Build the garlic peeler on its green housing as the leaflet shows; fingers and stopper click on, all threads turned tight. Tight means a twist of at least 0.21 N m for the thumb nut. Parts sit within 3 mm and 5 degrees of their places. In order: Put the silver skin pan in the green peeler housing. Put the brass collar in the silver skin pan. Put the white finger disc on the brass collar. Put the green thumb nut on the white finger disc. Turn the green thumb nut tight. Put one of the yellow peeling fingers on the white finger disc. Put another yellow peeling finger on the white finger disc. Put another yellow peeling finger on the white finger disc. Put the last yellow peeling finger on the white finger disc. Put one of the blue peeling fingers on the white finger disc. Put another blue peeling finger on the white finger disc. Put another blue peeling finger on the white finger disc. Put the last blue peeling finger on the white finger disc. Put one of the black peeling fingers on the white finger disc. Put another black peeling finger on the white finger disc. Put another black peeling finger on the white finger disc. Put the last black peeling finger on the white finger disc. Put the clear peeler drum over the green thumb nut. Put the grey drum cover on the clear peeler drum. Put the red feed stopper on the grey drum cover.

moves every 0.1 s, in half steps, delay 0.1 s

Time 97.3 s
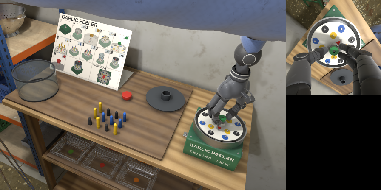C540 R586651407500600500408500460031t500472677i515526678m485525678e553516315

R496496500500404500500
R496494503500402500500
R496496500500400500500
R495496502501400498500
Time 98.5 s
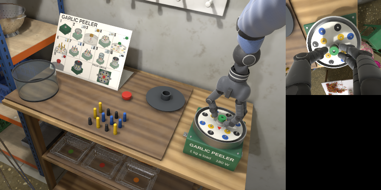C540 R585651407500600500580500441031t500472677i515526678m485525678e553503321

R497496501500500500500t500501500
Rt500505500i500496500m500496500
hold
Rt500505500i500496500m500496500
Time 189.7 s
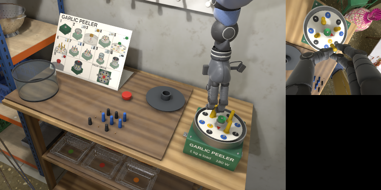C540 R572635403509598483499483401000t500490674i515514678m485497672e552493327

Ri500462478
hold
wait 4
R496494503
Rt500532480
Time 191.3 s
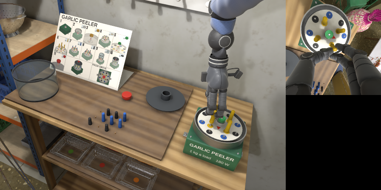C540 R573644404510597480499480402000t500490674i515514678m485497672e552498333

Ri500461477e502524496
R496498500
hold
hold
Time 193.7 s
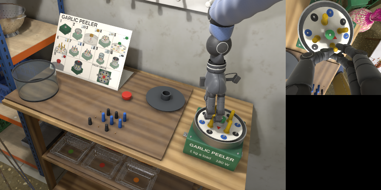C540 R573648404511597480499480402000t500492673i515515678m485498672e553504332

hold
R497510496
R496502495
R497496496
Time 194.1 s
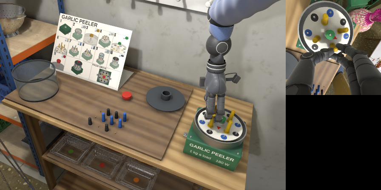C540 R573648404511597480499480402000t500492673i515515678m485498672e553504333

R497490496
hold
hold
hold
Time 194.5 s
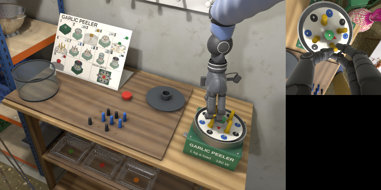C540 R574647404510597480499480402000t500492673i515515678m485498672e553504331

R496494500
hold
hold
R497516501
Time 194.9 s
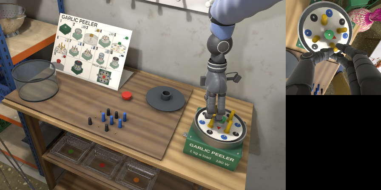C540 R573647404510597480499480402000t500492673i515515678m485498672e553503331

R497532501e500522518
R496526500e500516513
hold
hold
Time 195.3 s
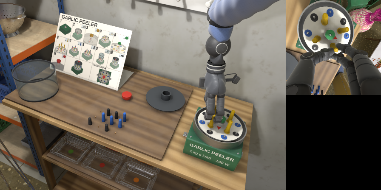C540 R573649404511597480498480402000t500493672i515516678m485498672e553504333

hold
R496514495
R496504495t500531480i500463481
R496496495
R496490495
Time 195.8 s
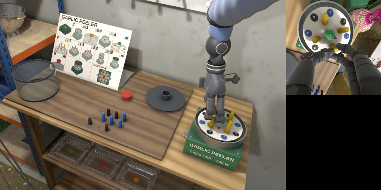C540 R573649404511597480499480402000t500493672i515516678m485498672e553504333

R496490495
hold
R496492498
Rt500533478
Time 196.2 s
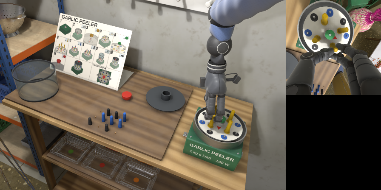C540 R573648404510598480499480402000t500492673i515516679m485498672e553503332

R496492498t500526485i500472487m500485492
R496494498t500509496i500490497m500495498
R496496498t500499500i500501500m500501500
Rt500498500i500502500m500502500
Rt500497499i500503499m500503499
Rt500497499i500504499m500504500
R498494499t500493501i500506499m500516503
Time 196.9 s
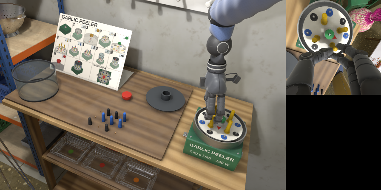C540 R573648404510597480499480402000t500489673i515518679m485499672e553503332

R498480499t500492503i500503500m500518505
R493462501t500492503i500501500m500516505
R469454506m500509503
R441460514t500497501m500505501
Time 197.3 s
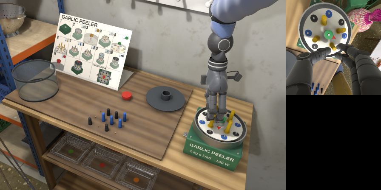C540 R573644404510597480499480402016t500481675i515522678m485516676e553501330

R415484520500500500500m500503501e499494520
R401508524e498506533
R396522526
R394524525
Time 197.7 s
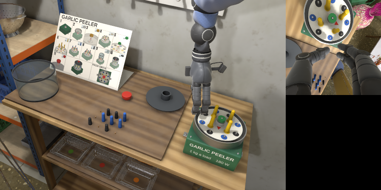C540 R557641408511598481499481402021t500478676i515522678m485521678e553499333

R394522525502500501500
R393524522
R393524522501500503500e494524549
R395522523e492526553
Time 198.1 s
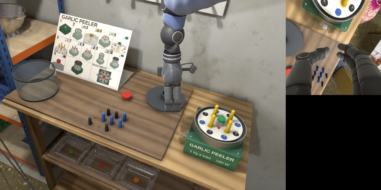C540 R534647413511598481499481402021t500478676i515522678m485521678e552504343

R394522525e491530556
R394524525502500501500e487530563
R395524523e485530562
R395522523e482536563
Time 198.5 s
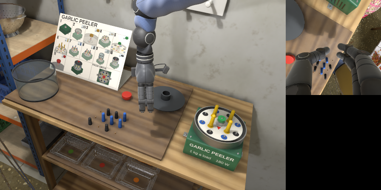C540 R512652419510598482499482402021t500478676i515522678m485521678e549510357

R395524523501502503500e480536564
R395522523
R395524523502500501500
R397526524
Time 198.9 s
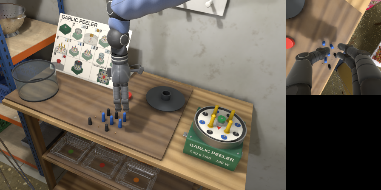C540 R489658424509598482498482402021t500478676i515522678m485521678e544517373

R410532520
R431538515
R460536508
R485528503502500501500e495520504
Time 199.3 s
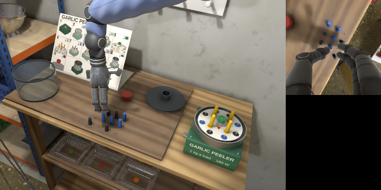C540 R471665428510598483499483401021t500478676i515522678m485521678e536527388

R496516498
hold
hold
R496496503
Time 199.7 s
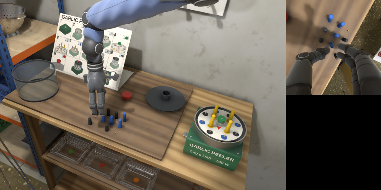C540 R469669429509598483499483401021t500478676i515522678m485521678e535530389

hold
hold
hold
hold
hold
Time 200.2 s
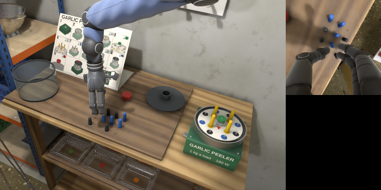C540 R469669429509598484499484401021t500478676i515522678m485521678e535530390

R498498499
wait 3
R498512499
R498524499
R498528499
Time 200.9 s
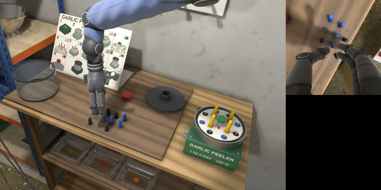C540 R469670429509598484499484401021t500478676i515522678m485521678e535530389

R497526501t500503501i500495500m500495500
R497518501t500504501
R498508499t500505500i500494500m500494500
Rt500506500i500494500m500494500
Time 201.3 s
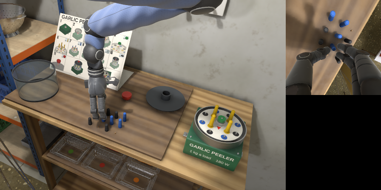C540 R469676429509598483499483401016t500480677i515519678m485518678e534535390

Rt500506500i500494500m500494500
Rt500505500i500494500m500494500
Rt500500499i500499500m500494500
Rt500509497i500492497m500494498
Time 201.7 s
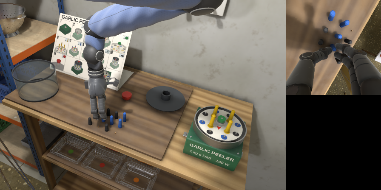C540 R469676429509598484499484401006t500485677i515514679m485512678e534535389

Rt500525487i500480490m500483491
Rt500539476i500469483m500474484
Rt500540472i500464479m500474483
Rt500537474i500461478m500479487
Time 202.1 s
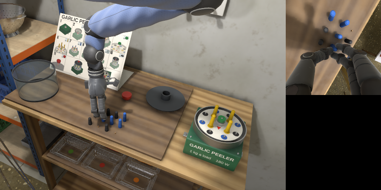C540 R469677429509598484499484401000t500490675i515515679m485500673e534535389

R496496500t500536475
Rt500536476m500481489
hold
hold
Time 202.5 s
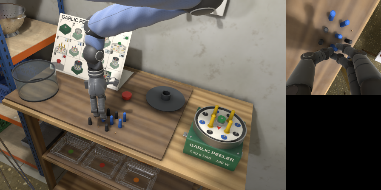C540 R469676429509598484499484401000t500491675i515515679m485498672e534535389

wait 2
R496480500
R498460499
R506438497
R520428492e523442474
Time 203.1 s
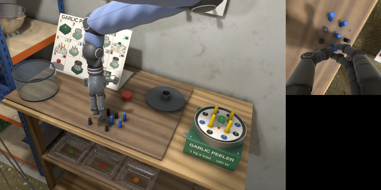C540 R469673429509598484499484401000t500491675i515515679m485498672e535532389

R548436482
R576452472
R589464468
R595468467
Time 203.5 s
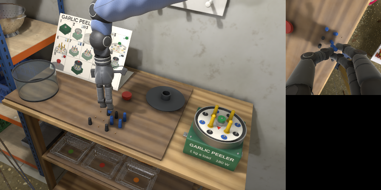C540 R479660425509598484499484401000t500491675i515515679m485498672e541521379

R593470466t500535477i500460477e533460413
R592470467
R591470469
R594468468
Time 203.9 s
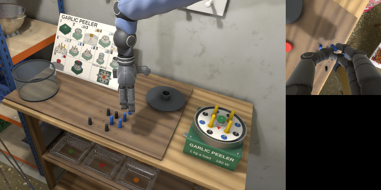C540 R500654418509598484499484401000t500491675i515515679m485498672e548512360

R595472467e516472418
R593472466e512470427
R592470467
R592470467
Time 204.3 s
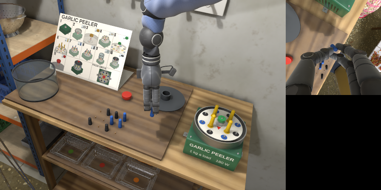C540 R521648410509598484499484401000t500491675i515515679m485498672e552505342

R592470467
R592470467
R592470467e500480444
R592470467e499480452
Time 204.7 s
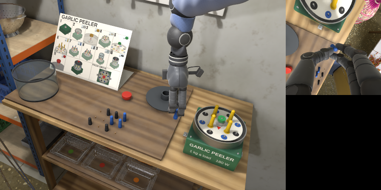C540 R542642403508598484499484401000t500491675i515515679m485498672e553501327

R592468467
R592468467t500535478i500459476
R592470467
R589476468
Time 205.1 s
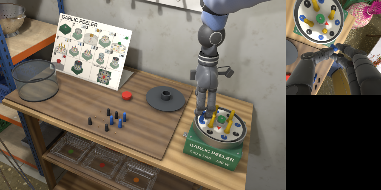C540 R563636396508598484499484401000t500491675i515515679m485498672e552497316

R575492474e499500488
R553508481e501504503
R527518492
R506520497
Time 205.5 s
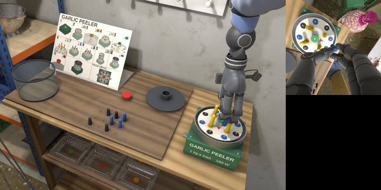C540 R580635390508598484499484401000t500490675i515515679m485498672e552496312

R498510499
hold
hold
hold
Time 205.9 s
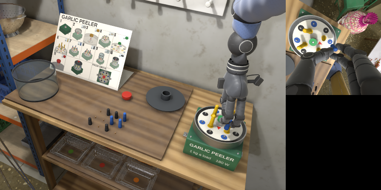C540 R581638389509598483499484401000t500490675i515515679m485498672e552498313

hold
hold
Ri500459474
hold
hold
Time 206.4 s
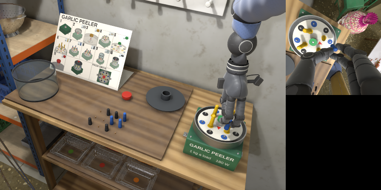C540 R581638389509598484499484401000t500490675i515515678m485497672e552498313

R500504504496500498500
R502514510492500498500
R502526513488500496500
R505534512488500496500
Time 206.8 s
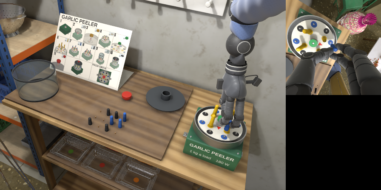C540 R582640390510597480499480402000t500490675i515514678m485497672e553499317

R502532505
R498526499
R497518496t500534479i500459475
R496512498
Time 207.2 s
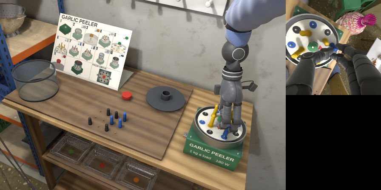C540 R583648391511596476498476403000t500490675i515514678m485497672e553503325

R496504500
hold
hold
hold
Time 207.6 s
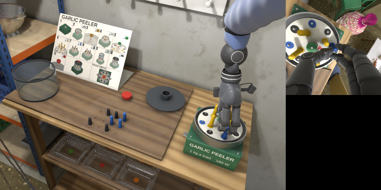C540 R583649391511596476498476403000t500490675i515514678m485497672e553504325

hold
hold
R499496502
hold
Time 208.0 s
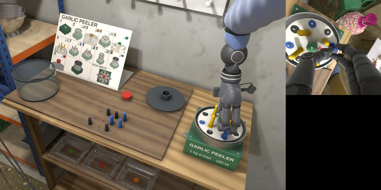C540 R583649391511596476498476403000t500490675i515514678m485497672e553504325

hold
hold
R497514501
R500530500
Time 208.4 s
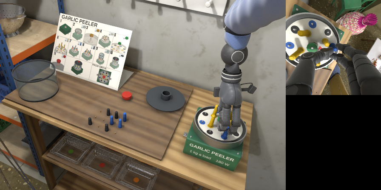C540 R583649391511596476498476403000t500490675i515514678m485497672e553504325

R500524500t500538474i500463481
hold
R498520499
hold
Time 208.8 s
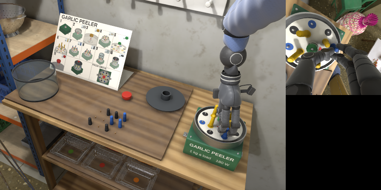C540 R583651392512596476498476403000t500493673i515517679m485499673e553506327

hold
R497510496
R497502496
R497496496
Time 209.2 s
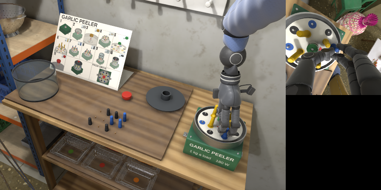C540 R583651392512596476498476403000t500494673i515517679m485499673e553506327

R497490496
R496488498
R498490499
hold
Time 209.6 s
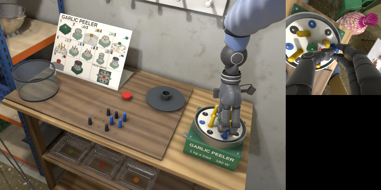C540 R583651392511596476498476403000t500493674i515517680m485499673e553505326

hold
R498492499t500519489i500479491m500490494
R498494499t500501500i500499500m500499500
Rt500499500i500501500m500501500
Rt500498499i500503499m500503500
Rt500498499i500503499m500504500
